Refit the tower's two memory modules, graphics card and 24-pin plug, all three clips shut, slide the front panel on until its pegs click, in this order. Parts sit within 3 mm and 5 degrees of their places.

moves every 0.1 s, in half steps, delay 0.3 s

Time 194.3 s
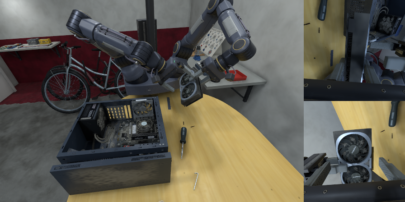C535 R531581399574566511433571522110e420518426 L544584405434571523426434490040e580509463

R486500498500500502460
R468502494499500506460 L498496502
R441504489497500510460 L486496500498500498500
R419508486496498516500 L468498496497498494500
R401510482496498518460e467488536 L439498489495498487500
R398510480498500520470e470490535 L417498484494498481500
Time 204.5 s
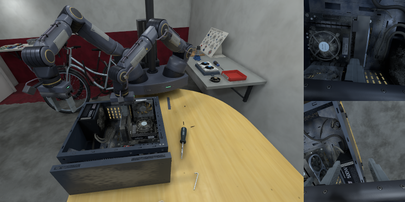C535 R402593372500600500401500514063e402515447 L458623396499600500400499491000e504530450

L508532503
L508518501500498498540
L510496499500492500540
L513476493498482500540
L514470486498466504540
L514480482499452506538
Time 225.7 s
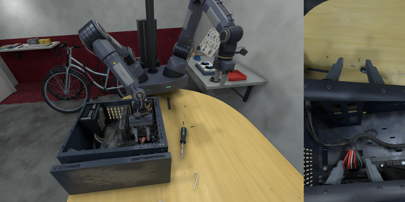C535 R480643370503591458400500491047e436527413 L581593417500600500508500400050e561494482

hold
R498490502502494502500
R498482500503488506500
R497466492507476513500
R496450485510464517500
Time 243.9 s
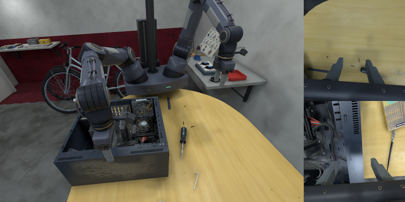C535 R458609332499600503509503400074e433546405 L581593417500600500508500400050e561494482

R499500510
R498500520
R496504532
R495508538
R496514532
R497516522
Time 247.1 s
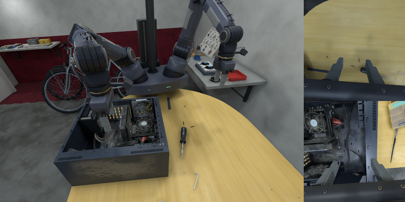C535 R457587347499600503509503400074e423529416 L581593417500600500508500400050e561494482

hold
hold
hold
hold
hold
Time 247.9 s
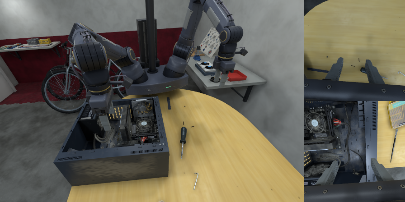C535 R457587347499600503509503400074e423529416 L581593417500600500508500400050e561494482

done
